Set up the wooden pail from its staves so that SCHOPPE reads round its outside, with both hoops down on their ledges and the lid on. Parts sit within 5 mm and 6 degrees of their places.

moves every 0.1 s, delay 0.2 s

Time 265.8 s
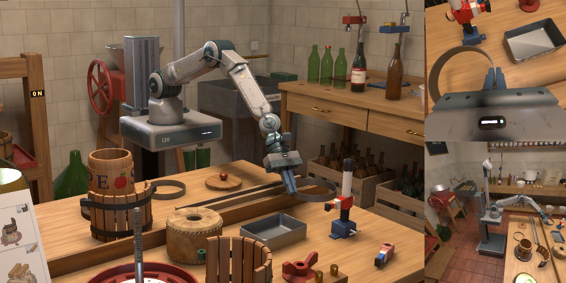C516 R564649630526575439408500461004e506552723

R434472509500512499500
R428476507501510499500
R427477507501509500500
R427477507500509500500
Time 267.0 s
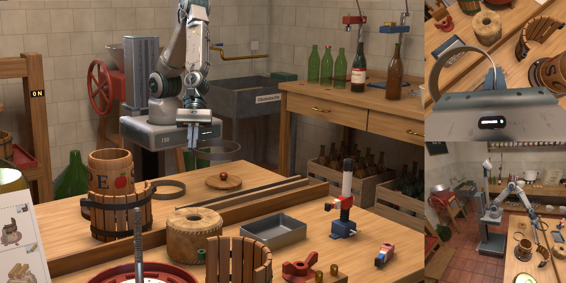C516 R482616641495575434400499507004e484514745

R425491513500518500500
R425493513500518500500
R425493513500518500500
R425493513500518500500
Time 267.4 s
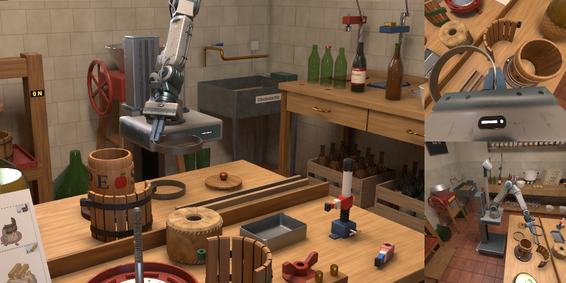C516 R453612646480575437404500529004e476510747

R428494513500518500500
R435497512499515499500
R444501511499512499500
R458505508500508500500
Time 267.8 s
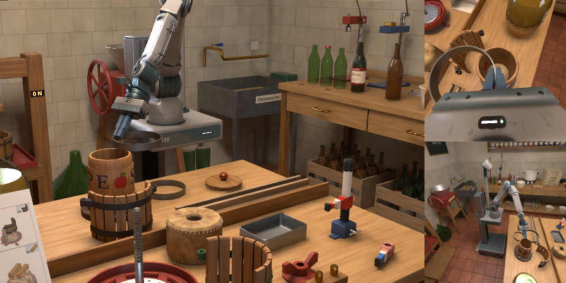C516 R423610651465575444414499552004e468508746

R470508505
R483508503
R490506502
R496502501499501499500
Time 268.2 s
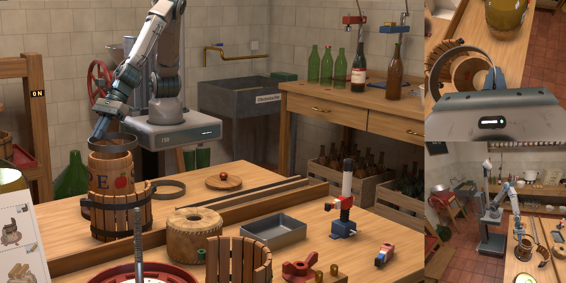C516 R407612653460575447420499559004e463510743

hold
hold
hold
R501500500
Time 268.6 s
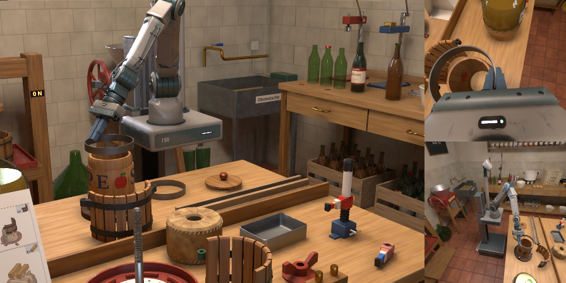C516 R406614654460575447420500560004e462510741

R501503500
R501505500
R500506500
R501505499
R500505499
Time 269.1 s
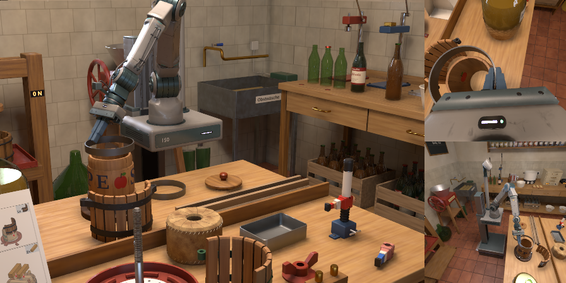C516 R406615654460575447420500560004e462511740

R501505500
R500506500
R500506501
R500505500
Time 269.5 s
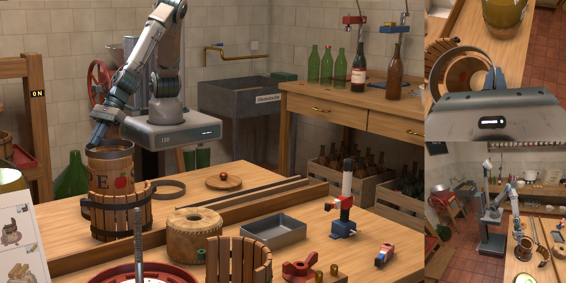C516 R406617653460575447420500560004e464513738

R500505500
R501503500
hold
hold
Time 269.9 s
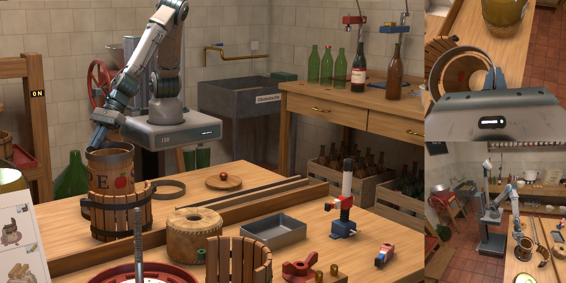C516 R406620653460575447420500560004e465514736

hold
hold
R500500500500500500510
hold
hold
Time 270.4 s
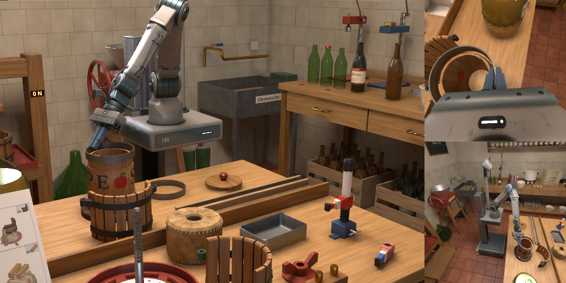C516 R406620653460575447420500560004e465514736

hold
hold
hold
R502495501
R506490503500501499504
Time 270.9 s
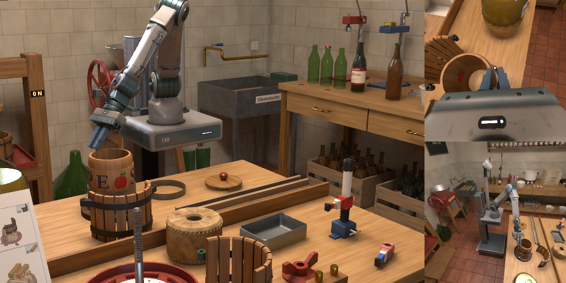C516 R406620653460575447420500560014e465515736

R517485507501504499500
R530483511501508499505
R546487516502510499500
R557494520502512498505
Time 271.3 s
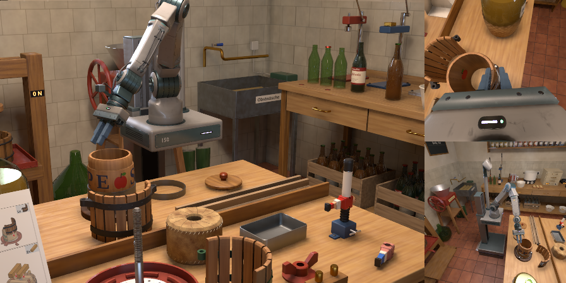C516 R410616655459576449422500563024e466512739

R562506522503511497500
R564517520503509497505
R563530518503507498500e539514506
R561538516502506498503
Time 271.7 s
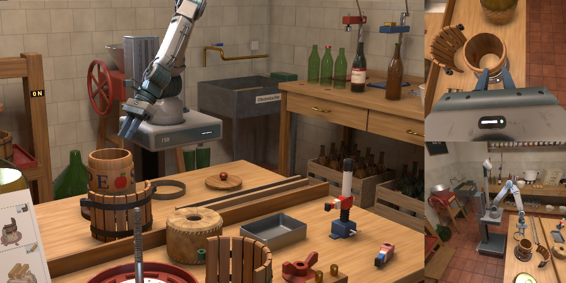C516 R432615663455579458432500574034e481511749

R559543513501505499500
R556545511501504499503
R552546509500504499500
R543545507500504499500
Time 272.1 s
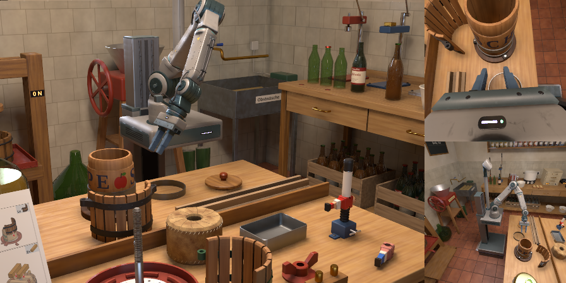C516 R456630669453580463439500579040e498518750

R531539503
R518531500501501500500
R506520498
R499512497
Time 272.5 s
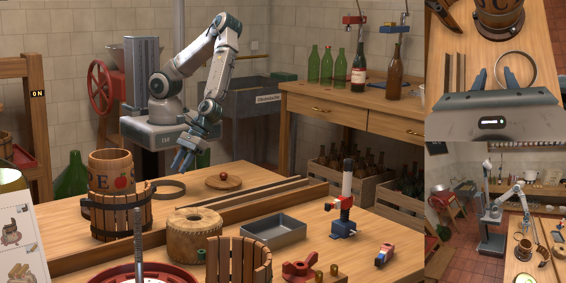C516 R472647671452581466442500581040e513532748

R498505498
hold
hold
hold
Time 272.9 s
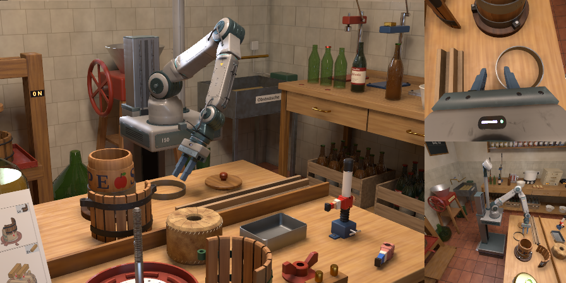C516 R473651671452581466442500582040e516537745

hold
R498503499
R497506498
R495512497499501500500
R494517496
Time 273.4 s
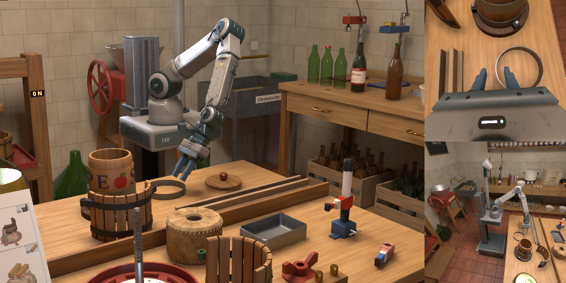C516 R472652671452581466442500582040e515537745

R494522496
R494524496
R495522497
R497518498
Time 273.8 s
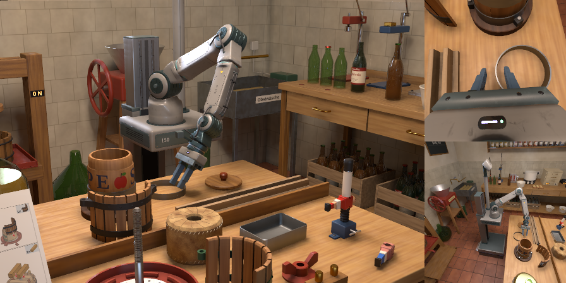C516 R470659669451580466443500582040e517542741

R499513499
R500509500
hold
hold
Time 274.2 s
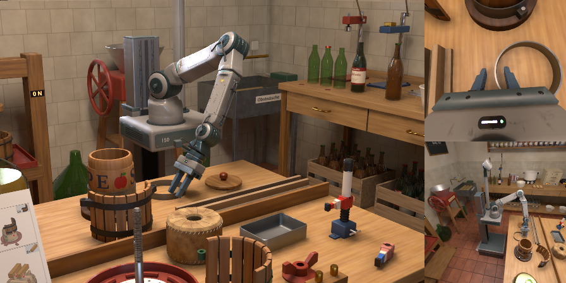C516 R469665668451580466443500582040e519549738

hold
R499500500500500500461
hold
hold
hold
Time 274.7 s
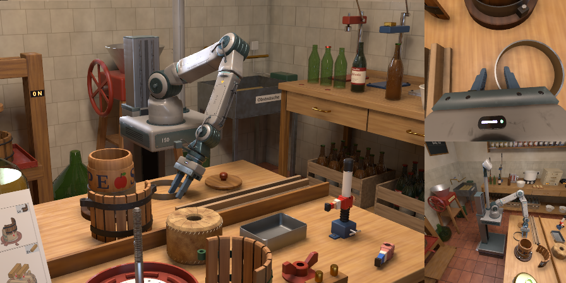C516 R469666668451580466443501582035e519550737

hold
hold
R500495500
R500488500
R499475499
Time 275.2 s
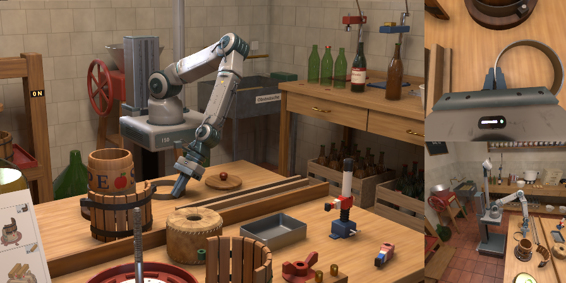C516 R469666668452580466443501582004e519550737

R499464497
R499450493e477459511
R498440490501499500500e471454514
R496431487e467453517
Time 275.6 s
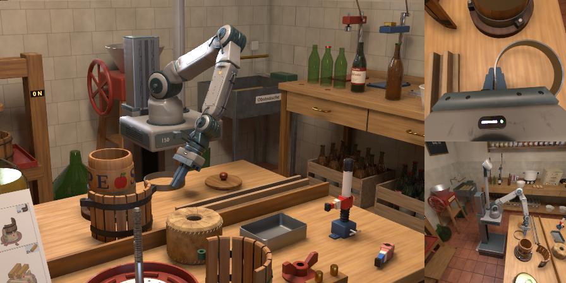C516 R469656667452581466443501582004e516543740

R494429486e466457518
R492430483500498501500e464462517
R487434480500496501500e464468513
R478443475500493501500
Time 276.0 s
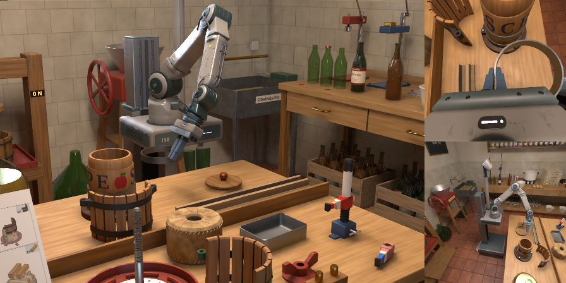C516 R467629662453581466442500581004e504525746

R469454470500490500500
R459473464500487500500
R453489460500485500500
R453504461500486501500
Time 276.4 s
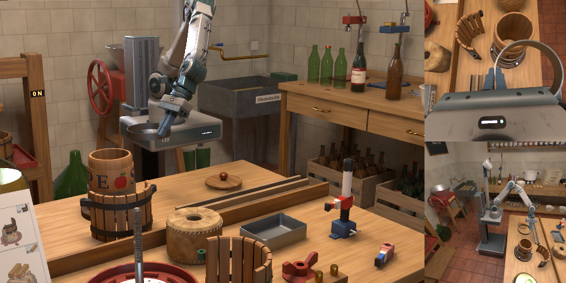C516 R460610654455581462435500576004e489514749

R458511465500489501500
R469515473500493500500
R478515480500496500500
R487511488
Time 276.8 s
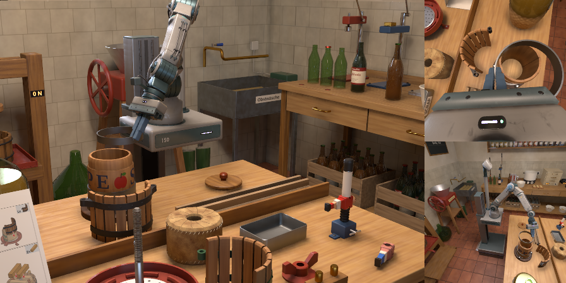C516 R440609637464581454421500562004e475515739

R493507493
R498503498
hold
hold
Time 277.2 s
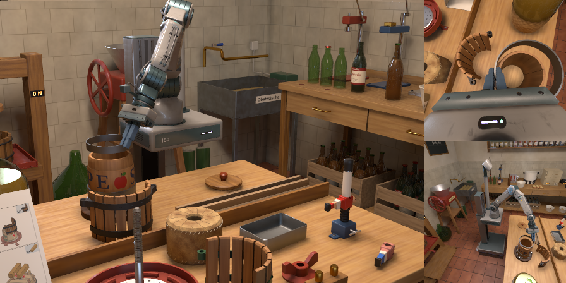C516 R435613632465581453420501560004e470518732

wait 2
R500501500
R500503500
R500505500
R500505501
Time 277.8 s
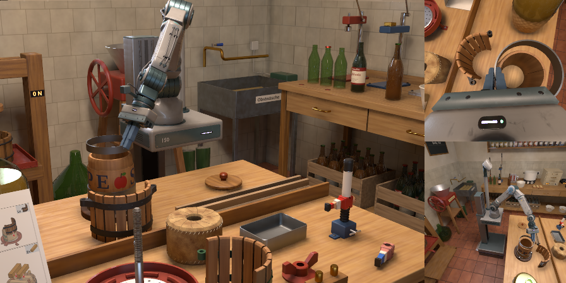C516 R435614632465581453420501560004e470518732

R500505501
R500505501
R500506501
R500506501
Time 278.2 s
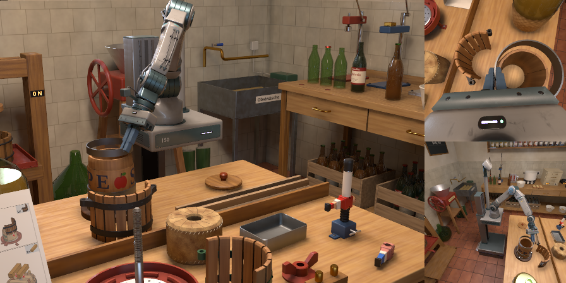C516 R435616632465581452420501560004e471519731

R500506500
R500505500
R500505500
R500504501
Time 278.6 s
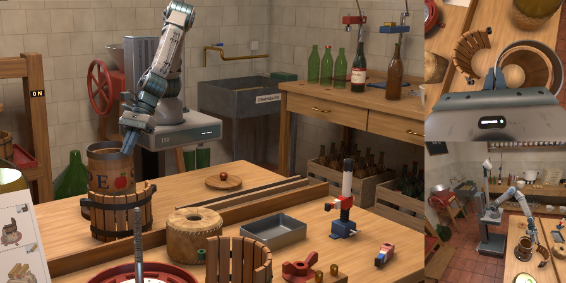C516 R435619632465581453420501560004e471520730

hold
hold
hold
R499500500500500500510
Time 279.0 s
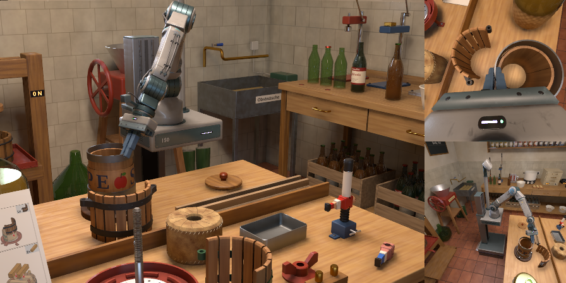C516 R435621632465581452420501560004e472521729

hold
hold
hold
hold
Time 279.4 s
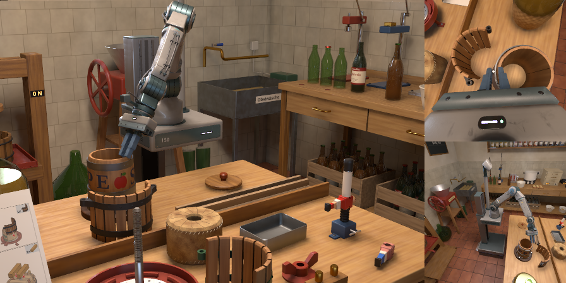C516 R435621632465581452420501560014e472521729

hold
R502497502
R505494505500499500504
R513493512500498500500
R522497521500497500505
R535504532500496501500
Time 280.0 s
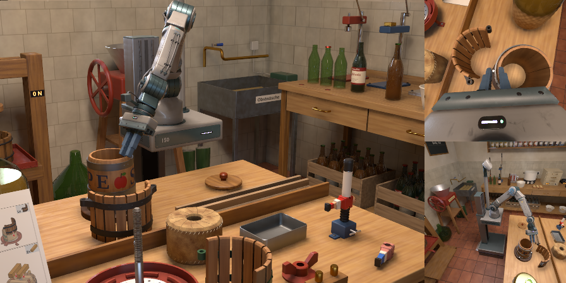C516 R435620633465581452420501560018e472520730

R544509540500494501506
R550514546501493500500
R551516548501493500506
R552518549500494500500
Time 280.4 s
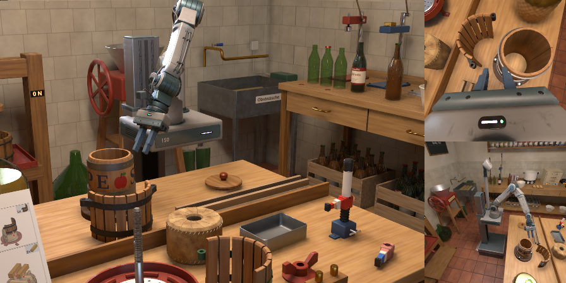C516 R448620644468580450416500555029e481517739

R553518549500493500506
R553518549500493500500
R552518549501493500506
R553518549501493500500
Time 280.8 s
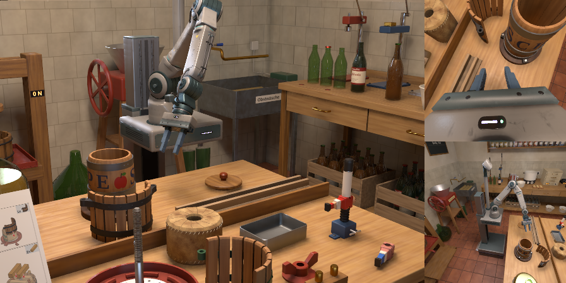C516 R468627664472581447411500546041e497516754

R553518549500493500506
R552518549500493500500
R552519548500493500505
R547519544501494500500
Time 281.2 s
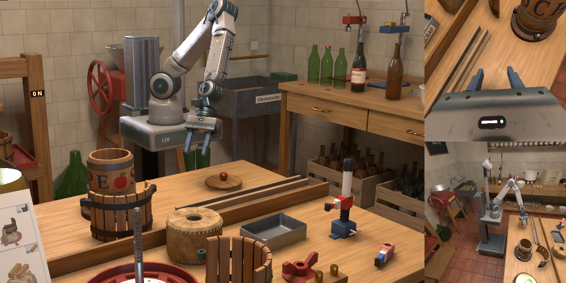C516 R489634683478581445407500538053e512520771

R541519536501494500500
R530519524
R520518513500497500500
R509514503
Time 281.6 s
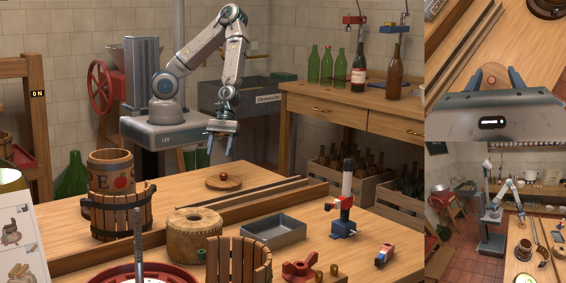C516 R506640699482581444405500531058e522526789

R503509498500499500503
R500505497
hold
hold
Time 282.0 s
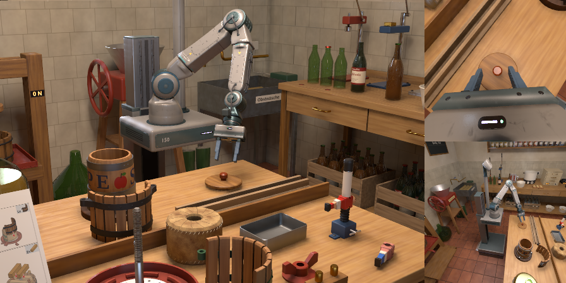C516 R513647704484581443404499527062e526531791

hold
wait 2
R498503499
R498506498
R497512496
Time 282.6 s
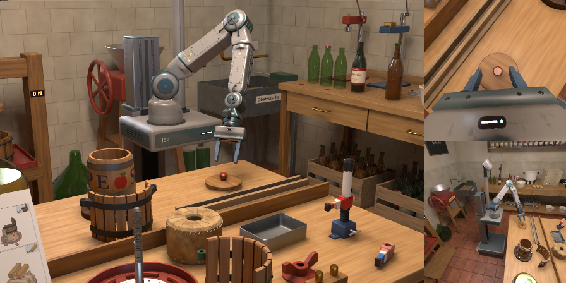C516 R513648703484581443404499527061e526531791

R497517495500500499500
R495522494
R496523494
R497521496
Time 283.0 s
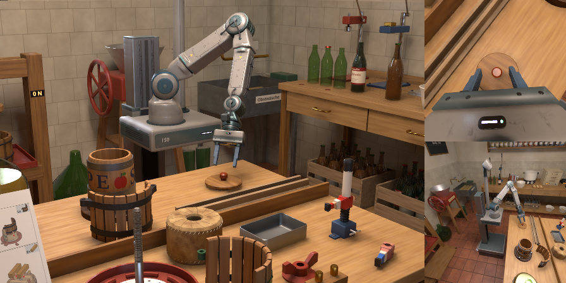C516 R512652702484581443404500527061e529535788

R499517497e511518495
R499513499
R499508499
R500504500
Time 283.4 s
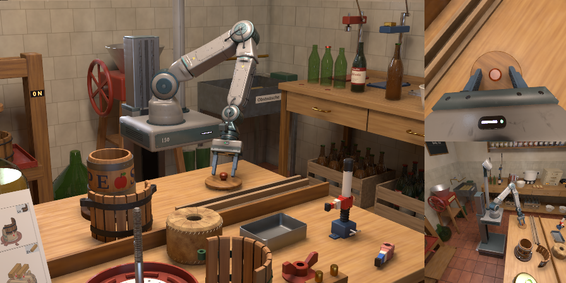C516 R511660700484581443404500527061e534542784

hold
R500500500
R500499500500499500460
R499499500500500500460
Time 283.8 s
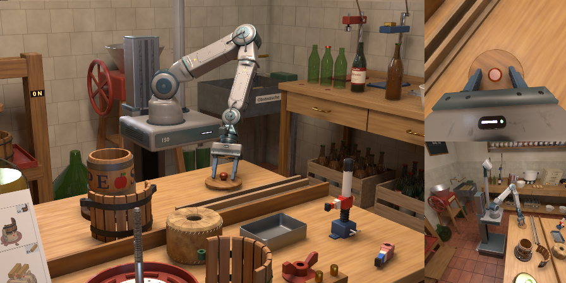C516 R511663700484581443404500527061e535545784

R500500500500500500460
R500500500500500500471
hold
hold
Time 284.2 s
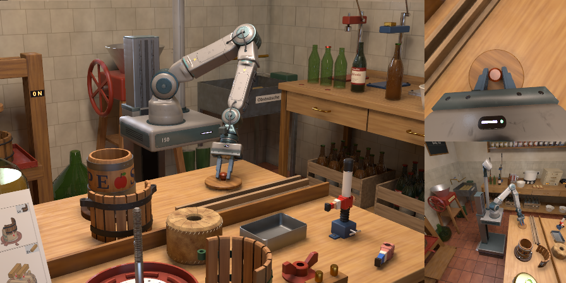C516 R511662700484581443404500527030e535545784

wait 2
R500496500
R499490499
R496481497
R491474494500501500500
R483466488500502500500
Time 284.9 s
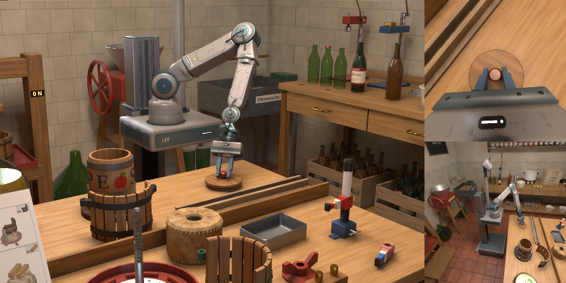C516 R510660700484581443404500526030e534543784

R474462481500504500500
R464460474500505500500
R457461470500506500500
R454461467499506500500
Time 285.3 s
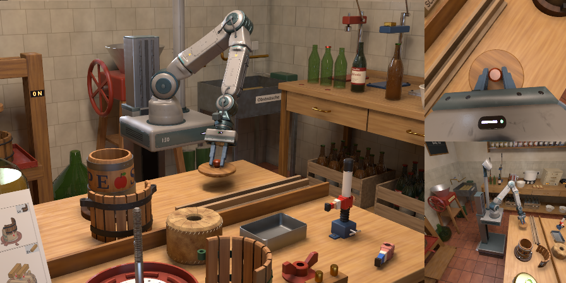C516 R505649696483581444404500529030e526531781

R453461466499506500500
R452461466500506501500
R452461466500506500500
R452461465500506500500
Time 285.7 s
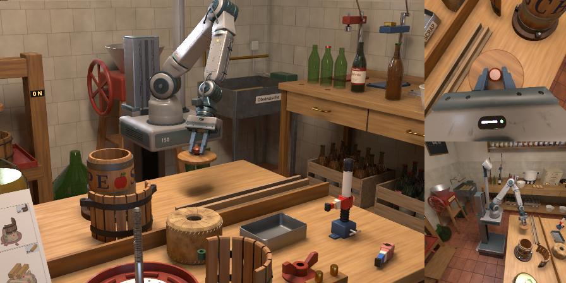C516 R485631681478581445407500537030e511518771

R452462466499506500500
R451464466500506500500
R449467466500507500500
R447471466500507500500
